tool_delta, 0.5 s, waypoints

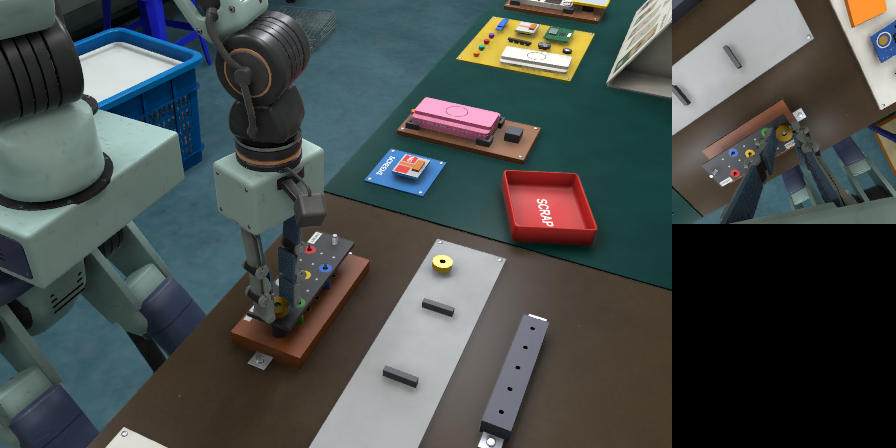R -64 532 577, -1 100 0, -69 -1 -72, 25. Camera 613, 0 60 80, 100 0 0

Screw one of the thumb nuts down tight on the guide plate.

R500500500500500625475
